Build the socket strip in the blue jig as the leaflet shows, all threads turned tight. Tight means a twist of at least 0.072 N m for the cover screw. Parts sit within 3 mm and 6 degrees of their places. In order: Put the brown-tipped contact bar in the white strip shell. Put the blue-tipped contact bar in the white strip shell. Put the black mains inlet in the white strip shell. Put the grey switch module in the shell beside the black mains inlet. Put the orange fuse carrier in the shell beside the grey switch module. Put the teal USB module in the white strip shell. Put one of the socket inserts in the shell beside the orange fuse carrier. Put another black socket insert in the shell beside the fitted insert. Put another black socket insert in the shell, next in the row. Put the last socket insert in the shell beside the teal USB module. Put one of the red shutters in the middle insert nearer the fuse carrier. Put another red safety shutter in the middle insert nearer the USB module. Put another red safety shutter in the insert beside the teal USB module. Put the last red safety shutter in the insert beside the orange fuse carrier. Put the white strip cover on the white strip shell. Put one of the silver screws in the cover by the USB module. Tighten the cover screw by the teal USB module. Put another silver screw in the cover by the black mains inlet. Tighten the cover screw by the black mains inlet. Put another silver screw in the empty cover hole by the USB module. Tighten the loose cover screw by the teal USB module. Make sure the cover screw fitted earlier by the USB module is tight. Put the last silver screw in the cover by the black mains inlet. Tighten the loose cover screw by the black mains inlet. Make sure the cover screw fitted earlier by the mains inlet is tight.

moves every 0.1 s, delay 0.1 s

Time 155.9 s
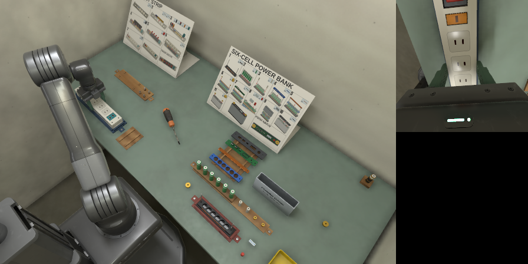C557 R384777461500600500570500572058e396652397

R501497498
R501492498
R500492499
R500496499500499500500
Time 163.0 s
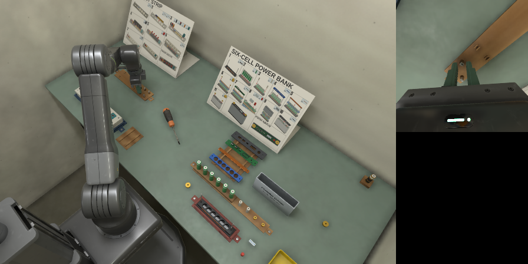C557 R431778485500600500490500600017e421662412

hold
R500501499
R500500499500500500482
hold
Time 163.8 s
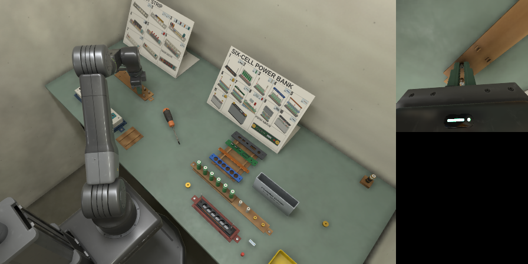C557 R431781485500600500490500600008e421663413

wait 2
R500487499
R499476497500498500500
R496472487501487500500
R491475476500475500500
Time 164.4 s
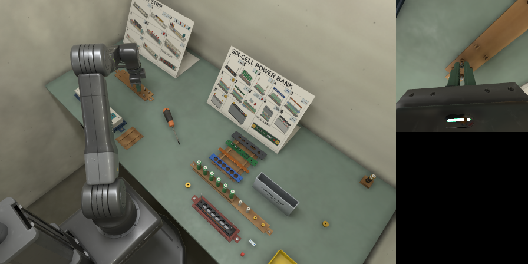C557 R430775484500600500487500599008e421661411

R487479467500468500500
R484484461500465500500
R483488458500464500500
R483490457499464500500
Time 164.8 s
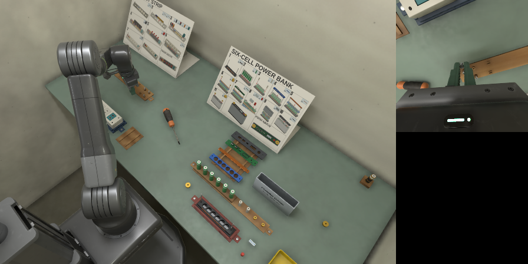C557 R425767470500600501443500582008e418649401

R483493456499465500500
R483494456500465500500
R484496457500465500500
R485499460500467500500
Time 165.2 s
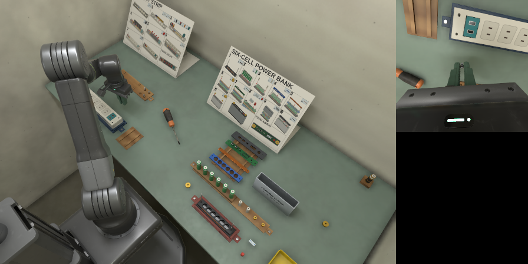C557 R418764454500600500412500548008e415640389

R488503468499473500500
R491505478499480500500
R495508488500489501500
R499508495
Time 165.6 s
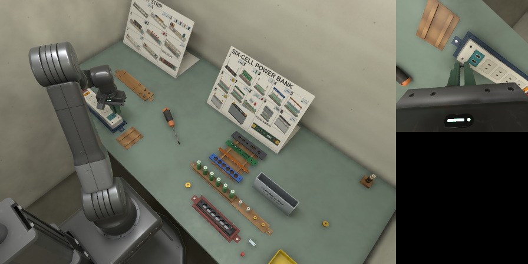C557 R412766440501600500400501507008e412635381

R501505499500500500500
hold
hold
hold
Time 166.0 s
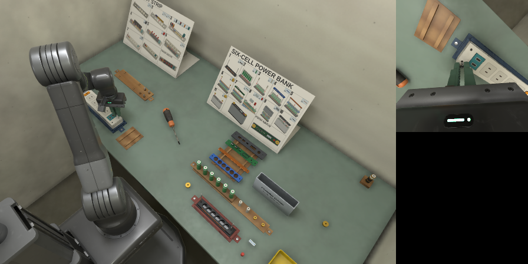C557 R412768440500600500400500506008e412636382

R500504499
R500509500
R500510500
R500508500
R500507499
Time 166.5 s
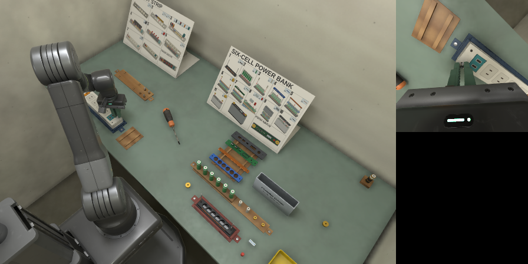C557 R412771440500600500400500506008e411638384

R500507499
hold
R501501499
hold
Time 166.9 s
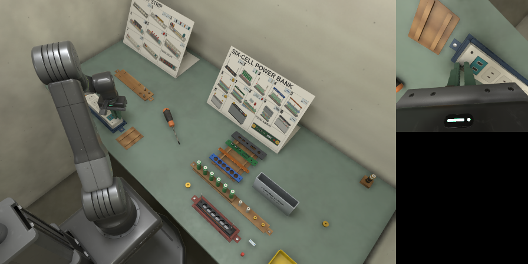C557 R412773440500600500400500506008e411639386

hold
R501500499500523500500
R501500499500545500500
R501500499500554500500
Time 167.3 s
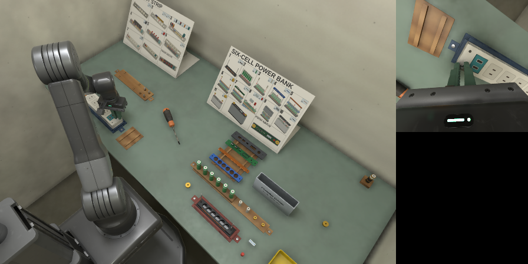C557 R412773440500600500404500528008e411639386

R501500499500555500500
R501500499500556500500
R501500499500556500500
R501500499500555500500
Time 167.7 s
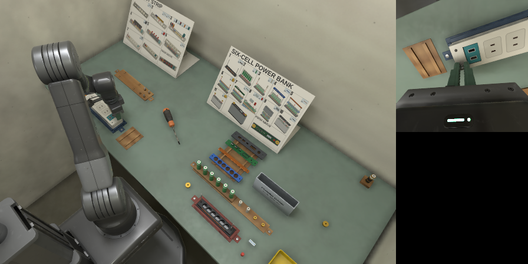C557 R412773440500600500446500584008e411639386

R500500499500555500500
R500500499500555500500
R501500499500556500500
R501500499500556500500
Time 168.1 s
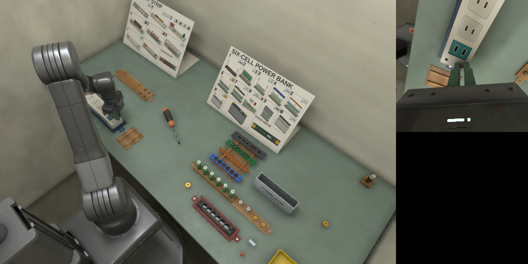C557 R412774440500600500524500597008e411639386

R501500499500555500500
R501500500500555500500
R501500500500556500500
R501500500500556500500
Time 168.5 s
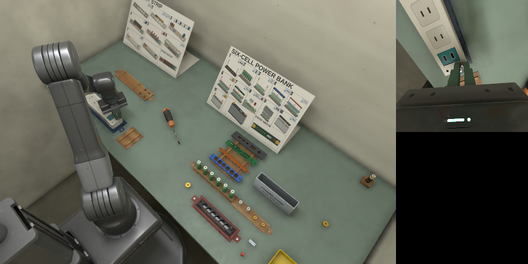C557 R412774440500600500592500540008e411639387

R500500499500555500500
R501500499500555500500
R501500499501555500500
R501500499500556500500
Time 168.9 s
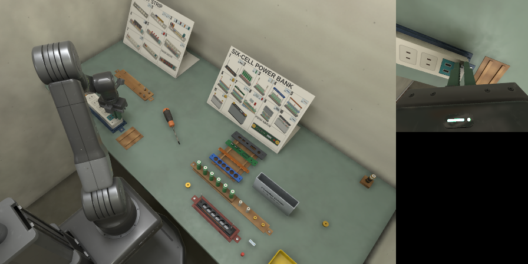C557 R412774440500600500592500460008e411639387

R501500499500556500500
R501500499500555500500
R501500499500555500500
R501500499500556500500
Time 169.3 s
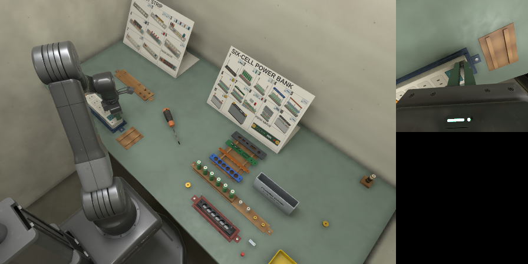C557 R412774440500600500534500406008e411639386

R501500499500556500500
R501500499500555500500
R501500499500555500510
R501500499500555500505
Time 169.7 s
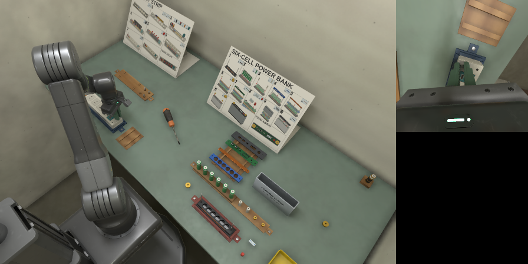C557 R412774440500600500455500411008e411639387

R501500499500552500500
R501500499500533500500
hold
R500499499500502500500
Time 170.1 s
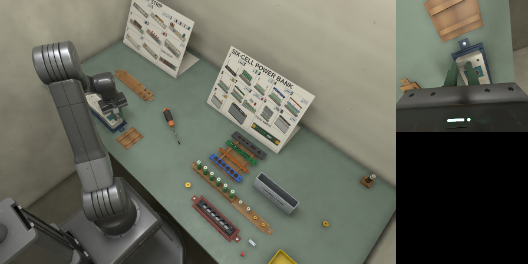C557 R412774440500600500412500452013e411639387

hold
hold
hold
R500500500500476500500
R500500500500453500500
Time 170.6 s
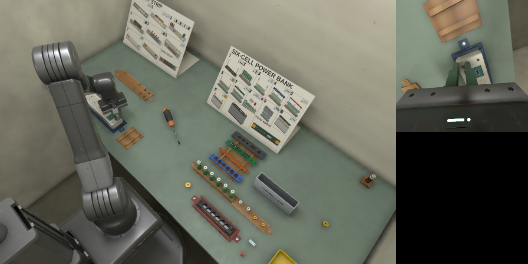C557 R412774440500600500412500452013e411639387

R500499499500444500500
R500499498500444500500
R500499499500443500500
R501499499500443500500
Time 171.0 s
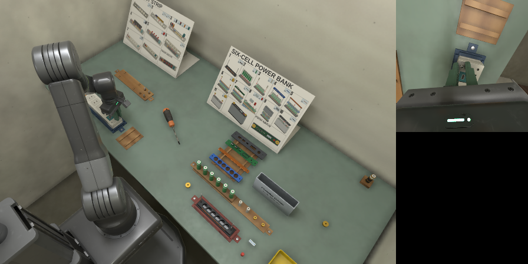C557 R412774440500600500458500409013e411639387

R501499499500443500500
R500499499500443500500
R500500499500443500500
R500500499500443500500
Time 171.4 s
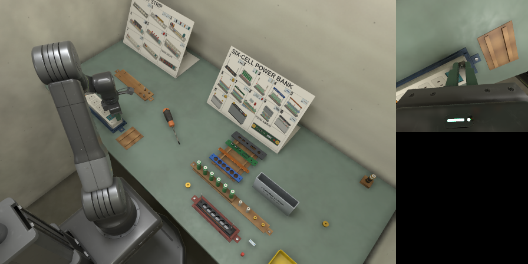C557 R412774440500600500540500408013e411639386

R500499499500444500500
R500499499500444500500
R500499499500443500500
R500499499500443500500
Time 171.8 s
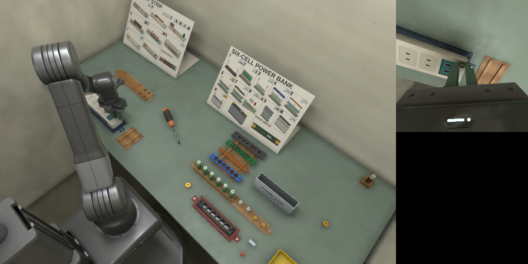C557 R412774440500600500597500478013e411639386

R500499499500443500500
R501499499500443500500
R501499499500443500500
R500499499500443500500
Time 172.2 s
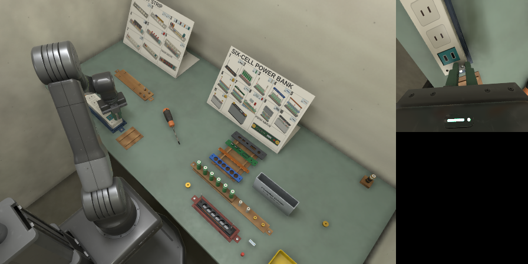C557 R412773439500600500582500558013e411639386

R500500499500443500500
R500500499500444500500
R501499499500444500500
R500499499500443500500
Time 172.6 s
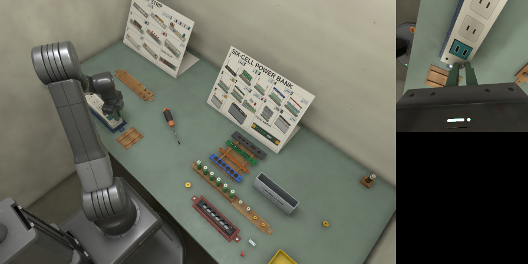C557 R412774439500600500522500598013e411639386

R500499499500443500500
R500500500500443500500
R501500500501443500500
R501499499500443500487
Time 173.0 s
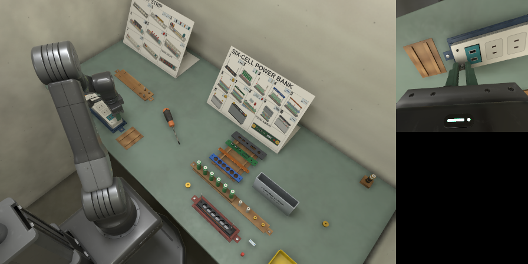C557 R412773439500600500442501582013e410639386

R501499498500444500500
R500499499500447500500
R500500499500466500500
R500499499500491501500
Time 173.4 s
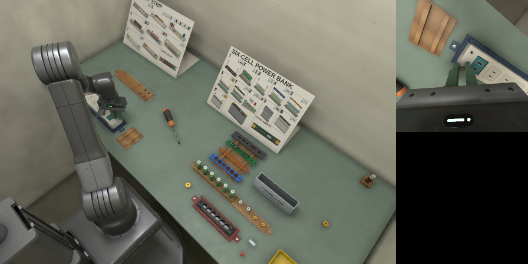C557 R412773439500600500400500504013e410639386

R500500499500521501500
R501500500500545500500
R501500500500555500500
R501500499500557500500
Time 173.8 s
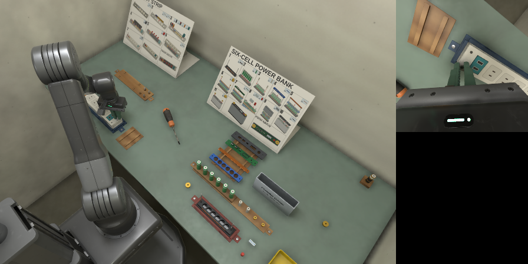C557 R412773439500600500401500515008e411639386

R501500499500557500500
R500500499500557500500
R501500499500557500500
R501500499500557500500
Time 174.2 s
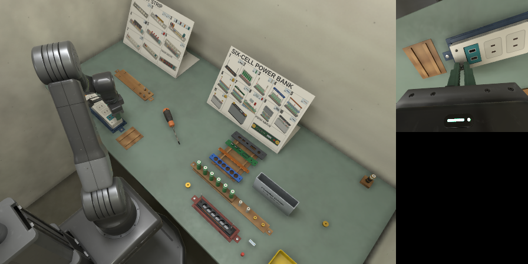C557 R412773440500600500454500589008e411639386

R501500498500557500500
R501500498500557500500
R501500498499557500500
R501500498499556500500
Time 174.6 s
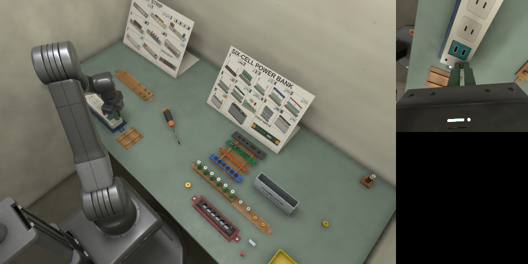C557 R412773440500600501535499594008e411639386

R500500497499556500500
R500500497500557500500
R500500497500557500500
R501500498499557500500
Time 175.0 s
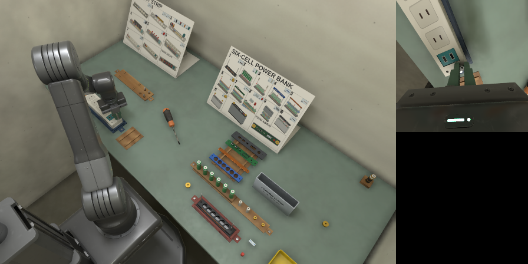C557 R412773440500600500588500547008e411639386

R500500498499557501500
R500500498500557500500
R500500498500557500500
R500500498500557500500
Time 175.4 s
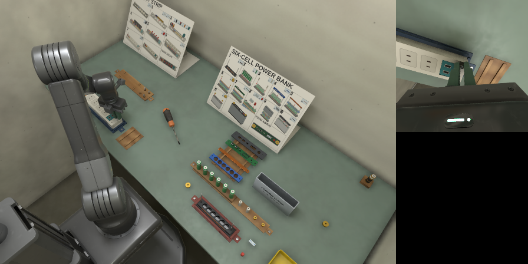C557 R412774440500600500594500465008e411639386

R500500498500557501500
R500500498500557501500
R500500498500557500500
R499500499500556500500
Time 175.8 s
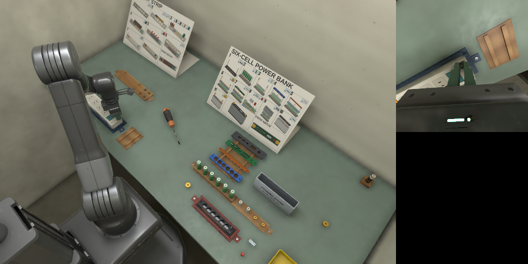C557 R412774440500600500527500404008e411639386

R499500499500556500500
R499500499500557500510
R499500499500557500505
R500500500501553501500
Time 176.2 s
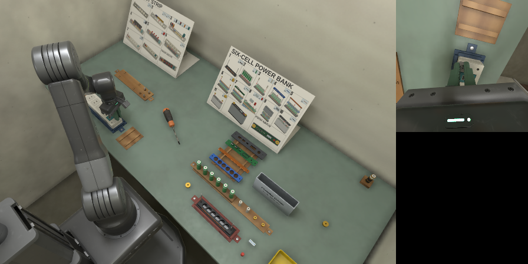C557 R412774439501600500446500416008e410639386

R500500500501534501500
hold
R500499499500502500500
hold
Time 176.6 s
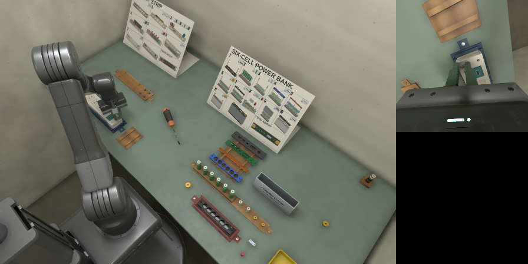C557 R412774439500600500412500453013e411639386

hold
hold
R500499499500476500500
R500499499500453500500
R500499499500444500500
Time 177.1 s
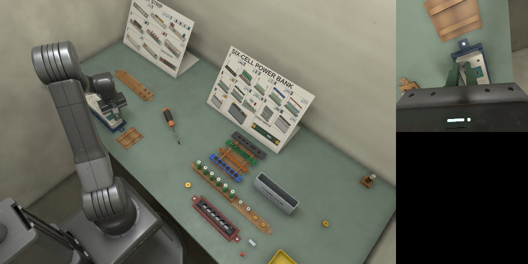C557 R412774439500600500414500450013e411639386

R501500500500444500500
R501500499500443500500
R500499499500443500500
R500499499500443500500
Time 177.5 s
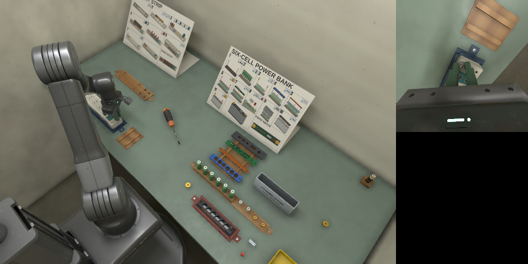C557 R412774439500600500488500401013e411639386

R500499499500443500500
R500500499500443500500
R500499499500443500500
R500499499500443500500
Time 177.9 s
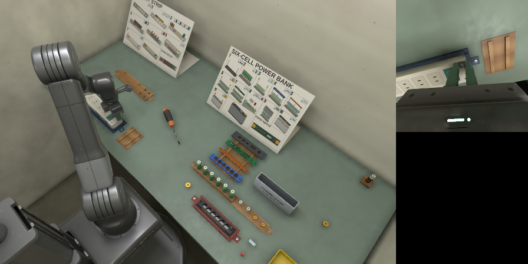C557 R412774439500600500558500418013e410639386

R501499499500443500500
R501500499500444500500
R500499499500444500500
R500499499500443500500
